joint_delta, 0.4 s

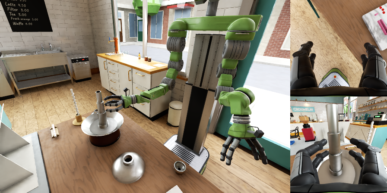R joints -4 -12 34 73 92 35 -21, 679 -279 226, 90 -43 -1, -43 -90 0, 57, tips 18 -37 146, 18 37 146, -18 37 146, -18 -36 146. L joints 22 -26 63 80 134 109 -104, 491 415 168, 35 35 -87, 71 -71 0, 126, tips 18 74 147, 18 -74 147, -18 -74 147, -18 74 147. Torso joints 756. Base. Camera 1035 364 642, -65 -60 -46, -68 73 1

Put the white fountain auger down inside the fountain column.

R566481515513495526486502t500499501i500501500m500501500r500499500 L499503499497500499501500t500500500r500500500 B500500500
